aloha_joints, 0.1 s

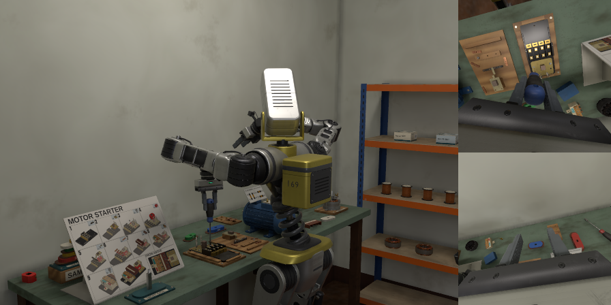R joints 134 73 -111 125 -109 68 56, 484 -291 424, 78 0 -62, 0 -100 0, 50. L joints 100 8 -107 87 -74 79 -131, 412 -11 193, -10 4 -99, 43 90 0, 32. Torso joints 472. Base. Camera -972 1449 717, 65 -75 -14, -75 -66 0
[1.744, 0.145, -1.873, 1.517, -1.294, 1.373, -2.288, 0.29, 2.338, 1.268, -1.937, 2.175, -1.900, 1.195, 0.980, 0.46, 0.472, 0.000, 0.000, 0.000]

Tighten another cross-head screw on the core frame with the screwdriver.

[1.731, 0.137, -1.862, 1.513, -1.319, 1.394, -2.479, 0.21, 2.338, 1.267, -1.937, 2.174, -1.900, 1.195, 0.980, 0.46, 0.472, 0.000, 0.000, 0.000]
